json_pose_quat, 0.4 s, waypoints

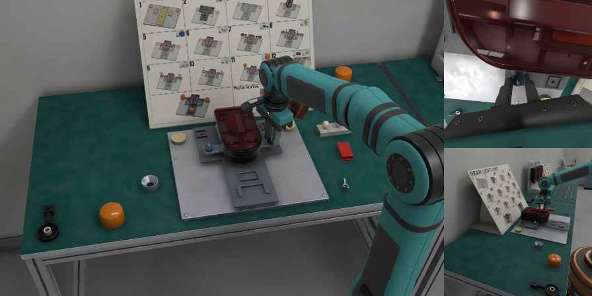R 583 86 55, 0 0 -100, 95 31 0, 25. Base. Camera -447 483 1035, 71 -17 -68, -23 -97 1
{"arm": {"position": [0.583, 0.086, 0.055], "rotation": [0.000, -0.587, -0.809, 0.001], "gripper": 0.025}, "base": [0.000, 0.000, 0.000]}

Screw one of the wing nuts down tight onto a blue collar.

{"arm": {"position": [0.585, 0.084, 0.071], "rotation": [0.001, -0.587, -0.810, 0.000], "gripper": 0.034}, "base": [0.000, -0.001, 0.000]}
